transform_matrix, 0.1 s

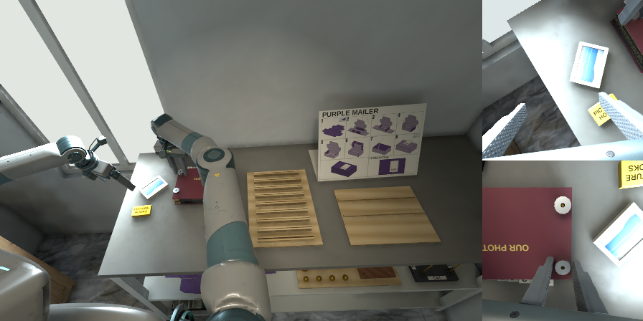R 756 32 62, 0 0 -100, 20 98 0, 33. L 671 262 112, 23 -10 -97, -39 -92 0, 128. Base. Camera 32 -274 907, 67 4 -74, -2 -100 -6
right matrix: -0.980 0.197 -0.001 0.756 0.197 0.980 -0.004 0.032 0.000 -0.005 -1.000 0.062; gripper: 0.033
left matrix: 0.891 -0.394 0.226 0.671 -0.381 -0.919 -0.100 0.262 0.247 0.003 -0.969 0.112; gripper: 0.128
base: 0.000 0.000 0.000

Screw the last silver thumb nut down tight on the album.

right matrix: -0.997 -0.072 -0.001 0.756 -0.072 0.997 -0.006 0.033 0.001 -0.005 -1.000 0.062
left matrix: 0.891 -0.394 0.226 0.671 -0.382 -0.919 -0.098 0.262 0.246 0.001 -0.969 0.112
